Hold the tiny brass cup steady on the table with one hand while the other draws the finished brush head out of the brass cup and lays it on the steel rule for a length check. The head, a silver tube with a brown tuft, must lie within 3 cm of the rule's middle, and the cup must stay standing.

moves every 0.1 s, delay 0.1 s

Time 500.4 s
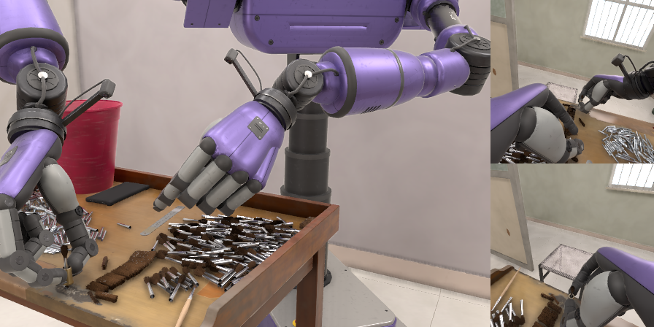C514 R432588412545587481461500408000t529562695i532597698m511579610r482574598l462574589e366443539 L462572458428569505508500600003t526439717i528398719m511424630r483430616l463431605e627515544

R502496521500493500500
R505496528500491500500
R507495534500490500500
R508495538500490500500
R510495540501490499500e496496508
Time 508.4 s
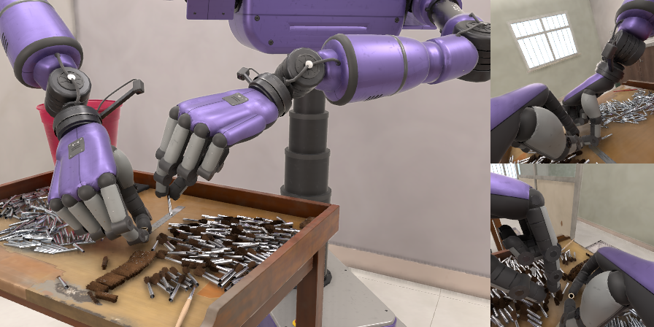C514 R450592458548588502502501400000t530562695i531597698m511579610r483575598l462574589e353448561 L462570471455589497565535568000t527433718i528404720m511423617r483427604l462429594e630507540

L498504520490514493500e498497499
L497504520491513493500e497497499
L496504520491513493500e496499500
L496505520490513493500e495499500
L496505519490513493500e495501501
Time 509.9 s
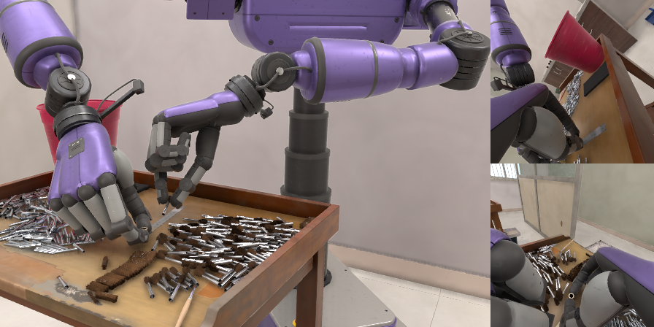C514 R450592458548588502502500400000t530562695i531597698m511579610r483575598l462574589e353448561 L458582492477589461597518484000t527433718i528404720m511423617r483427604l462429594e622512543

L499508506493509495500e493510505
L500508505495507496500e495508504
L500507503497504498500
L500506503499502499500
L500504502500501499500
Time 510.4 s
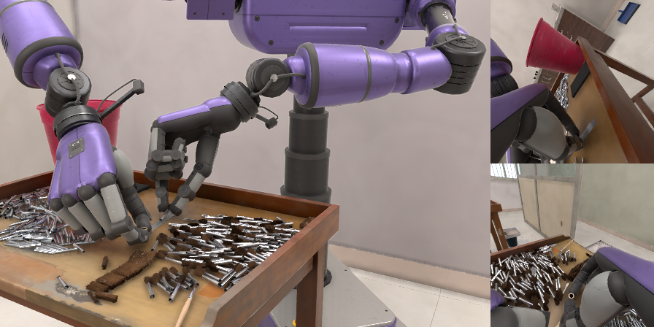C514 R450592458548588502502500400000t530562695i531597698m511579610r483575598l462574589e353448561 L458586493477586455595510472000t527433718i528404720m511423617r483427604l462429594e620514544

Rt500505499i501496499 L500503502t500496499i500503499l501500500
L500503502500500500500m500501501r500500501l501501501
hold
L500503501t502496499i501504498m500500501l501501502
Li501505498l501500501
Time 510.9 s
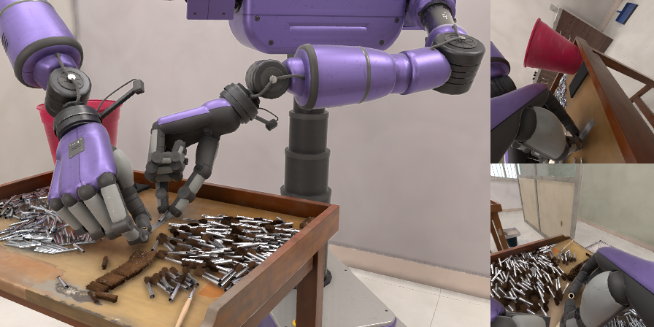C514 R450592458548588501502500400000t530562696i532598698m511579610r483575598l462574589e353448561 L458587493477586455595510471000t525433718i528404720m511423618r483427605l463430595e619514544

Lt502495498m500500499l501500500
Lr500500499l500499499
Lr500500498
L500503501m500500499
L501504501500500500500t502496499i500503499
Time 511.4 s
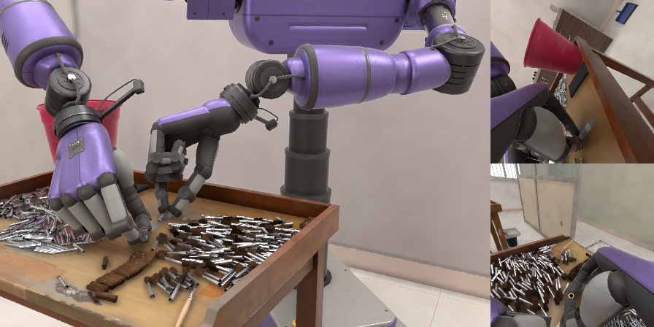C514 R450592458548588501502500400000t530562696i532598698m511579610r483575598l462574589e353448561 L458587493478586455595510471000t525433717i529405720m511423617r483427604l462429594e619514544

Lt501499500i500501500r500500501
Lt500501500i500499500m500500501
Lt500503500i500498500
Lt501504500i500497499
Lt501506501i500496500
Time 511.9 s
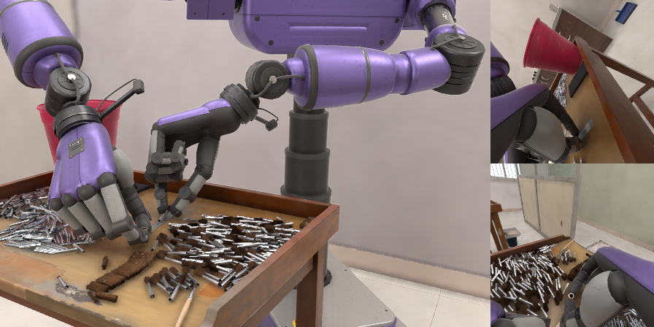C514 R450592458548588501502500400000t530562696i532598698m511579610r483575598l462574589e353448561 L458587493478586455595510471000t524433717i528402720m511423618r483427604l462429594e619515544

Lt502509501i499493500m500500504r500501503l500501503
Lt502510501i499495500m500503507r500502508l500500505
Lt503511502i499497500m499501509r500502508
Lt503510502m499501506r500502505l501500503
Lt504509502m500499504r500500504l500500503
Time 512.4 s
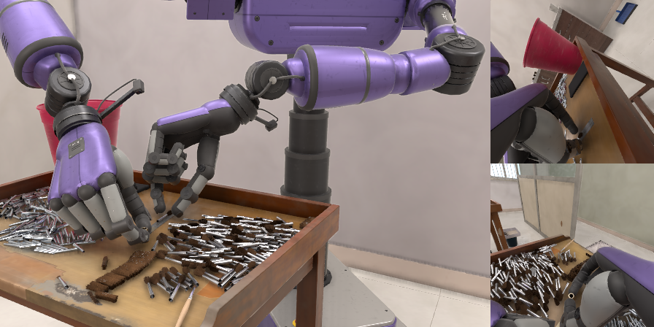C514 R450592458548588501502500400000t530562696i532598699m511579610r483575598l462574589e353448561 L458587493477586455595510471002t524439716i528396719m511424627r483430613l462429600e619515544

Lt505509502l500501502
Lt505508503m500499502l500501502
Lt505508503l501501501
Lt505508503l501501501
Ll501501501
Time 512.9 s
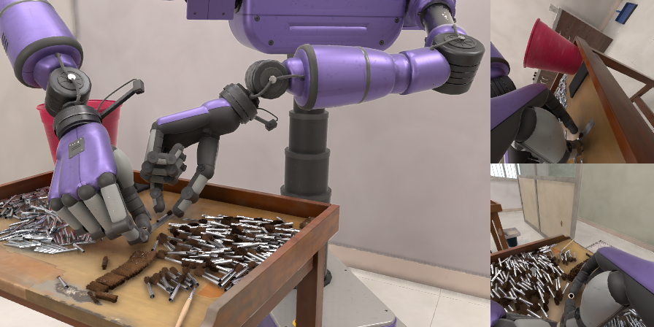C514 R450592458548588501502500400000t530562696i532598699m511579610r483575598l462574589e353448561 L458587493477586455595510471005t525441717i527396719m511423630r483430616l462431603e619514544

Lt506508502l501501502
L502504500
R496496503500501500500 L502501501t506508502
R496493503500503500500 L503496502
R495488501500505500500 L505491504
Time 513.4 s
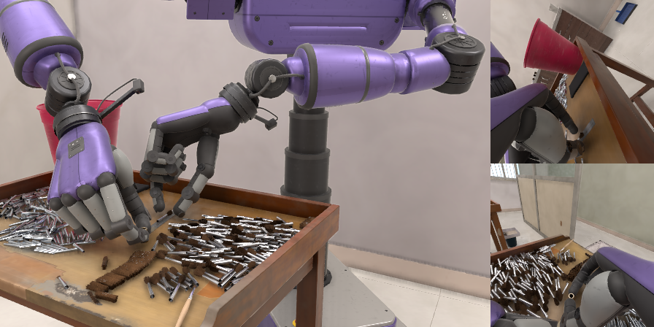C514 R450591458548588501501501400000t529563696i532598699m511579610r483575598l462574589e353447561 L458586493478586455595509471008t527444718i527396720m511423630r483429616l463432604e619514544

R493485497500506500500 L506486507t503503501
R489487491500506500500e509488485 L508482511t498495499
R486490485500506500500 L512481512t496497498i499495500
R484494479500506500500 L516481512t496506498i499487500
R483495475500506500500 L519481513t498517499i499480500
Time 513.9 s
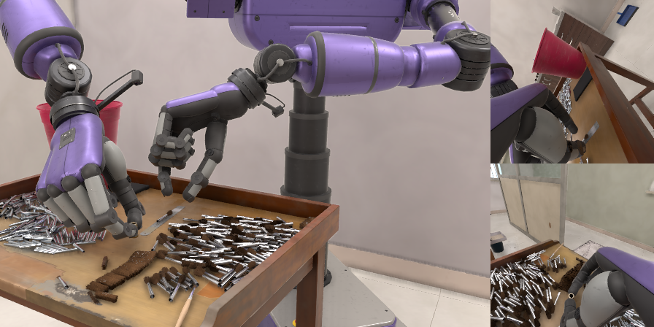C514 R445587450549587495488501401000t529563696i532598699m511579610r483575598l462574589e354443560 L464577498477586454595511471013t527447718i527391719m511423630r483429616l463432604e628512542

R484496473499507500500 L522480513t499515500
R485496470499507501500 L522480513
R485497470498507501500 L521482511
R487497469498508501500 L519485509
R487497470498508501500 L514489506e513489496
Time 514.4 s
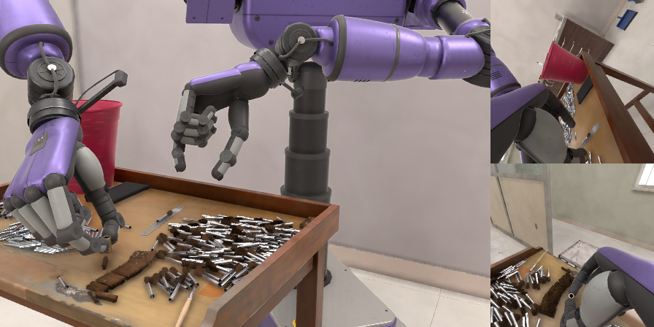C514 R438587433548587490477502403000t529563696i532598699m511579610r483575598l462574589e358443551 L475567503476586454595511471036t526462718i527376719m511423630r483429616l463431604e641510541

R489497471498508500500 L508492504
R490497473498508501500e518503471 L504496502
R491498476498508501500e518502472
R493498477497507501500e517505474
R493500480498507501500e517505475
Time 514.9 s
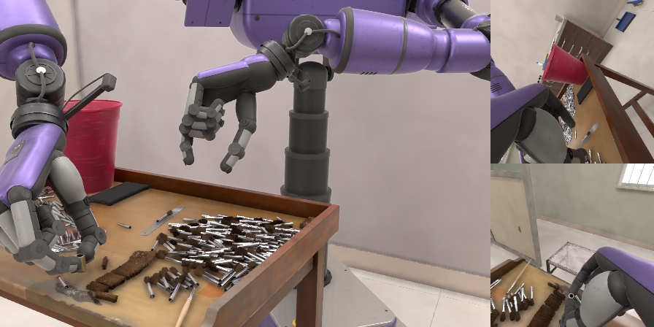C514 R433587417546587484465501406000t529563696i532598699m511579610r483575598l462574589e364442542 L477565504477586455595510471036t526462718i527376719m511423630r483429616l463432604e642507540

R494503484498505501500e516509476
R496504487498504501500
R497506494
R497507498
R498505501
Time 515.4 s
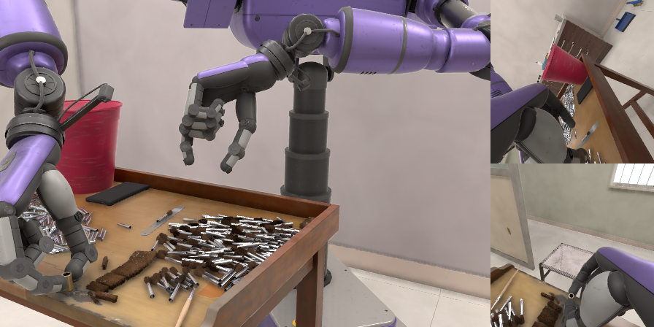C514 R431591411545587481460501408000t529563696i532598699m511579610r483575598l462574589e367444537 L478565504477586455595510471036t526462718i527376719m511423630r483429616l463432604e642507540

R499502502
hold
hold
hold
hold
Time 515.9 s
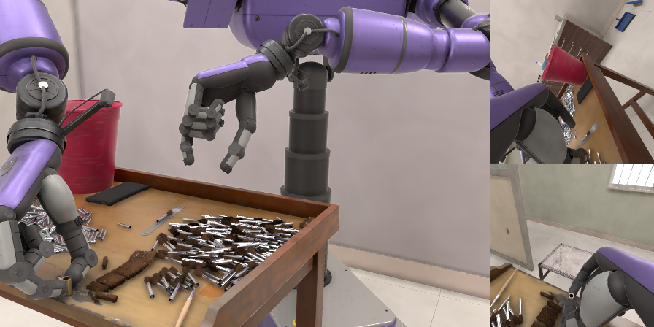C514 R431592410545587480460500408000t529563695i532598699m511579610r483575598l462574589e367447537 L477565504477586455595510471036t526462718i527376719m511423630r483429616l463431604e642507540

Rt500503499i500496498
R498500502t500501500i500499500
Rt500499500i500501500l500500501
Rt500498500i500502500l500500501
Rt500497500i500503500l501500500
Rt500496500i500504500l501500500
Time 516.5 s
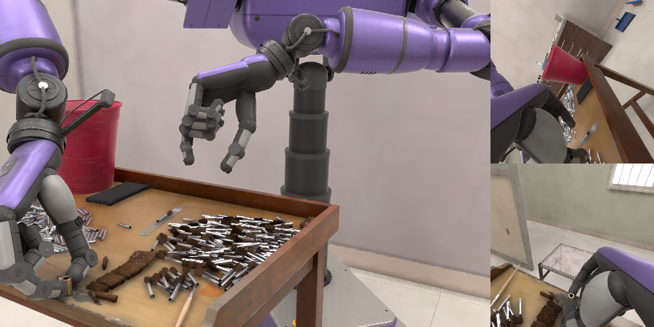C514 R431592410545587480460500408002t529561696i531600699m511579610r483575598l461574590e367447537 L477565504477586455595510471036t526462718i527376719m511423630r483429616l463432604e642507540

Rt500494500i499508500m500498509r500496505l502497504
Rt500498500i499506499m500499510r500496511l500498505
Rm500499510r500499509l500498507
Rm499500510r500499505l500499504
Rm499499509r500500504l502496506
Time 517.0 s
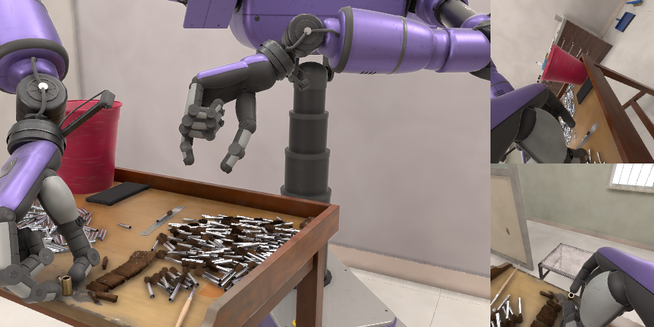C514 R431592411545587480460500408009t529557696i530607698m511577621r483572608l461571596e367447537 L477565504477586455595510471036t526462718i527376719m511423630r483429616l463431604e642507540

Rm500499506l502497506
Rm500500503r500500504
R498495502m500501502r500500504l501500503
R497491503l500501502
R494486503r500499502
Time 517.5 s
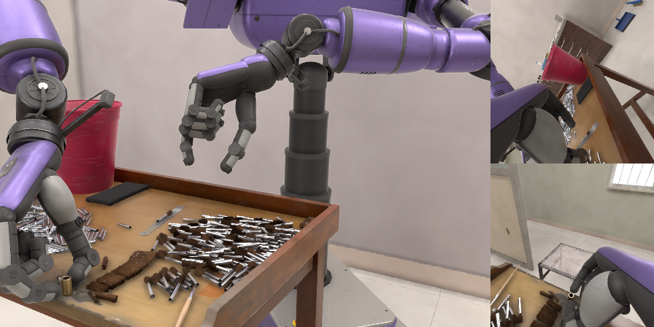C514 R431591411545587480460500408009t529557696i530608698m511576629r483571614l463568603e366446538 L477565504478586455595510471036t526462718i527376719m511423630r483429616l463431604e642507540

R490482504m500500501
R486478506
R483475507t500495500i499504500
R481473508t500489500i499510500
R479474509e504479502
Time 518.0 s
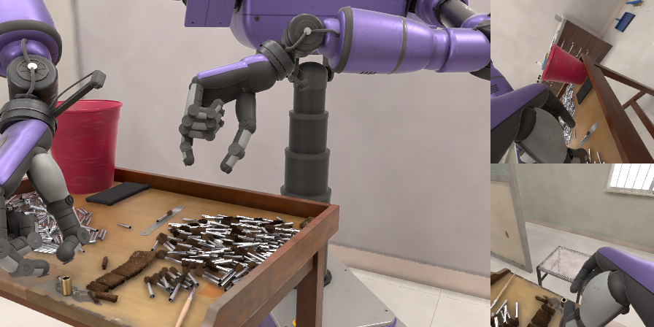C514 R426583413545587479459499409010t529556696i530609698m511576630r483570615l463568604e363441544 L477565504478587455595510471036t526462718i527376719m511423630r483429616l463431604e642507540

R478475509i499505500e506478500
R477477509e509475497
R481481507e512477492
R486487506
R491493504
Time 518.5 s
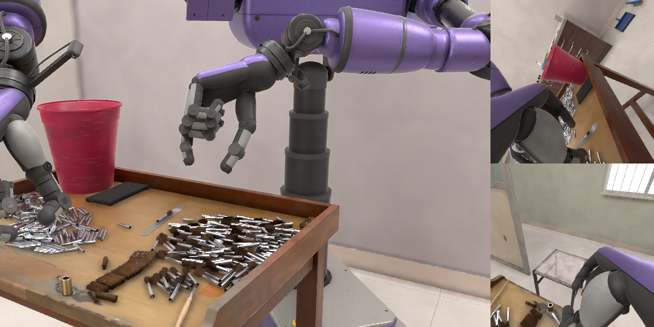C514 R416570417545587479460499409025t529546696i529618698m511576630r483570615l463568604e360431554 L477565504478587455595510471036t526462718i527376719m511423630r483429616l463431604e642507540

hold
hold
hold
hold
hold
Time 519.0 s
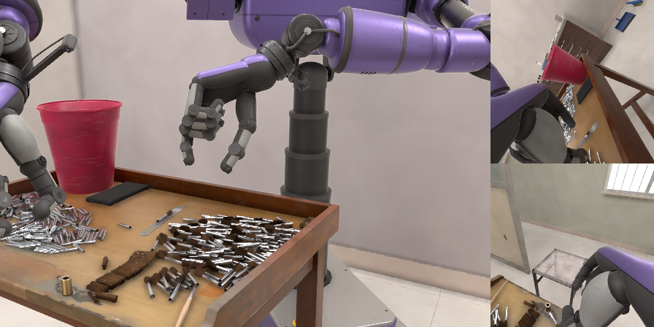C514 R415570417545587480460500408025t529546696i529618698m511576630r483570615l463568604e361429553 L478565504477586455595510471036t526462718i527376719m511423630r483429616l463431604e642507540

R497497503
hold
hold
R498498502
hold
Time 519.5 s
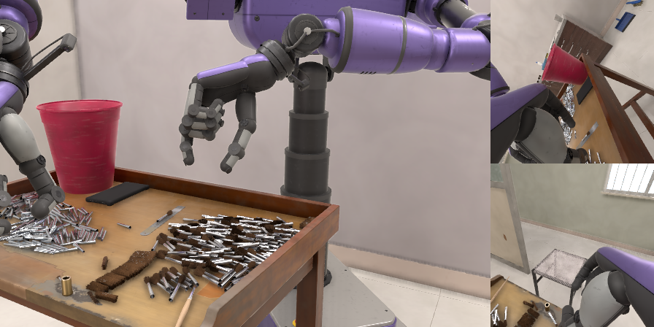C514 R415570418545587480460500408025t529546696i529618698m511576630r483570615l463568604e361429554 L477565504478586455595510471036t526462718i527376719m511423630r483429616l463431604e642507540

hold
hold
hold
hold
hold
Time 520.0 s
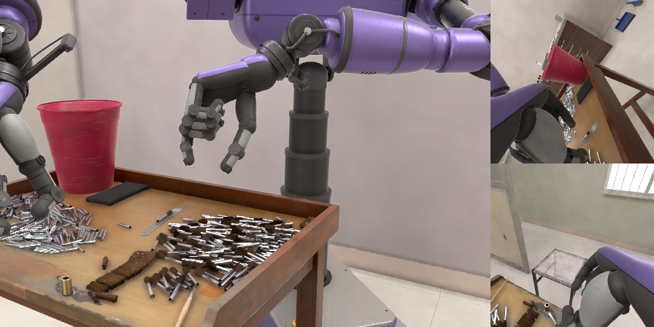C514 R415570418545587480460500408025t529546696i529618698m511576630r483570615l463568604e361429553 L477565504477586455595510471036t526462718i527376719m511423630r483429616l463431604e642507540

hold
hold
hold
hold
hold
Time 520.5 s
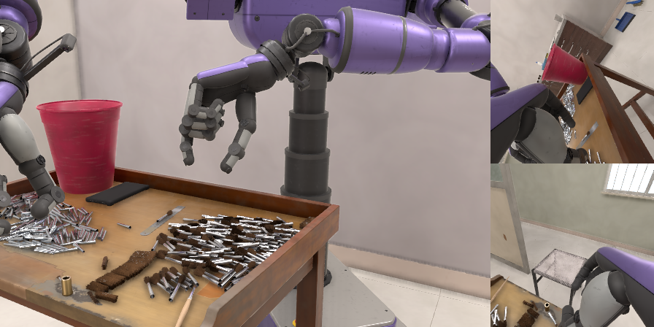C514 R415570418545587480460500408025t529546696i529618698m511576630r483570615l463568604e361429553 L477565504477586455595510471036t526462718i527376719m511423630r483429616l463431604e642507540

done
